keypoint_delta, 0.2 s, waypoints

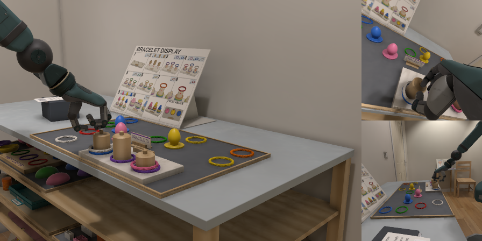R -226 257 968, -1 99 14, 92 -5 38, 5, tips 17 32 106, 18 62 108, 6 43 73. Base. Camera 1135, 0 23 97, 100 0 0

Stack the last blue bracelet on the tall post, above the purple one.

R500487510497500498505500502t500500500i500500500m500500500 B500500500
